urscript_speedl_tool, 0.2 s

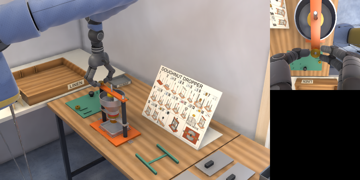R -202 794 1535, 2 100 -1, -82 1 -58, 28, tips 0 -26 158, 15 25 160, -15 24 160. Base. Camera 1036, -2 48 88, 100 3 0

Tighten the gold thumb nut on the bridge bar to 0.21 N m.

speedl(in_tool([0.000, 0.001, -0.002, -0.03, -0.01, -1.77]), a=5)
rq_move(208)
set_thumb([0.000, 0.000, 0.000])
set_index([0.000, 0.000, 0.000])
set_middle([0.000, 0.000, 0.000])
set_base([0.000, 0.000, 0.00])
